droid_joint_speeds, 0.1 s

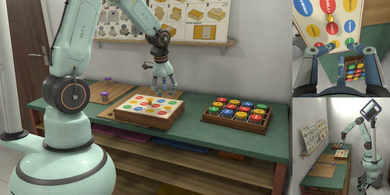R joints 22 12 118 9 34 7, 410 -156 134, 17 -3 -98, 80 -58 15, 36, tips 0 -26 147, 22 13 146, -22 13 147. Torso joints 280. Base. Camera -564 -574 535, 82 43 -37, 45 -89 -5

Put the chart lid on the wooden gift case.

[-0.50, -0.19, 0.36, -0.20, -0.31, 0.63, 0.75, 0.000, 0.000, 0.000, 0.000, 0.000, 0.000, 0.000, 0.000, 0.000, 0.000, 0.000, 0.000, 0.00]
